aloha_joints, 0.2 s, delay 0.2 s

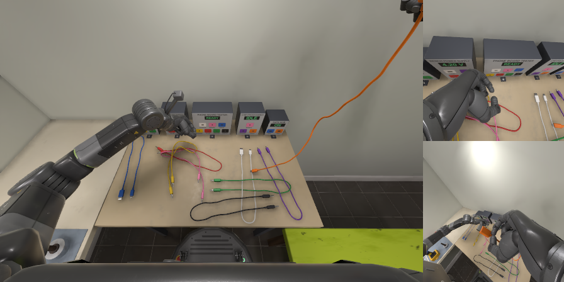R joints 103 74 -48 100 -48 88 -129, 328 -259 1329, -28 73 -62, 95 29 -9, 0, tips 17 38 107, 20 52 109, 7 45 62, -10 43 56, -22 42 51. L joints 51 38 -53 107 -125 69 -97, 487 62 912, -16 -65 -74, -93 -16 34, 3, tips 18 -33 105, 19 -59 106, 6 -43 74, -10 -40 66, -21 -39 60. Torso joints 299. Base. Head 0 50. Camera 85 -1 1383, 61 0 -79, 0 -100 0
[0.888, 0.669, -0.931, 1.865, -2.174, 1.197, -1.688, 0.03, 0.018, -0.033, 0.105, 0.019, -0.059, 0.106, 0.006, -0.043, 0.074, -0.010, -0.040, 0.066, -0.021, -0.039, 0.060, 1.794, 1.290, -0.830, 1.750, -0.845, 1.534, -2.255, 0.00, 0.017, 0.038, 0.107, 0.020, 0.052, 0.109, 0.007, 0.045, 0.062, -0.010, 0.043, 0.056, -0.022, 0.042, 0.051, 0.299, 0.000, 0.000, 0.000, 0.001, 0.873]

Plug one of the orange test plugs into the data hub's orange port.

[0.887, 0.669, -0.931, 1.866, -2.175, 1.197, -1.688, 0.05, 0.018, -0.033, 0.106, 0.018, -0.062, 0.107, 0.005, -0.043, 0.074, -0.010, -0.040, 0.066, -0.021, -0.039, 0.060, 1.669, 1.438, -0.841, 1.750, -0.757, 1.700, -2.495, 0.00, 0.019, 0.053, 0.098, 0.022, 0.039, 0.099, 0.007, 0.045, 0.062, -0.010, 0.043, 0.056, -0.022, 0.042, 0.051, 0.299, 0.000, 0.000, 0.000, 0.001, 0.873]
